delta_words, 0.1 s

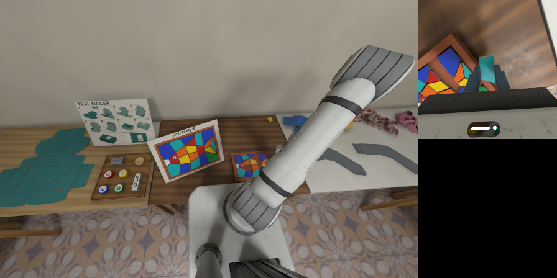R 415 756 359, 1 100 1, 91 0 -41, 26. Base. Camera 820, 0 83 56, 100 0 0

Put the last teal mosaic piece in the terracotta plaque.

R left 59 up 3 away 21 ccw 12 tipleft 1 close 3 B500500500
